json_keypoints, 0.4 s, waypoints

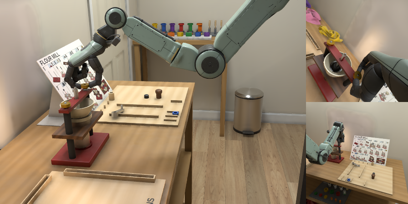R 528 510 195, 0 1 -100, 49 87 1, 11, tips 22 35 129, 24 76 131, 8 54 76, -13 52 68. Base. Camera -524 1048 582, 73 -58 -36, -63 -77 -3
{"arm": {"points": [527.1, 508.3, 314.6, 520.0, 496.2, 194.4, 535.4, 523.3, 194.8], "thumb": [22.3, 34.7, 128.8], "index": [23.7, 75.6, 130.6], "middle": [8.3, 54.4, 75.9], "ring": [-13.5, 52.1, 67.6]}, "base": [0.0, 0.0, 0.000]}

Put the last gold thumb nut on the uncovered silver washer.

{"arm": {"points": [527.1, 508.3, 313.4, 522.5, 501.5, 193.2, 533.5, 518.1, 193.5], "thumb": [23.2, 44.1, 125.1], "index": [25.5, 65.6, 126.1], "middle": [8.3, 54.5, 75.9], "ring": [-13.4, 52.2, 67.6]}}
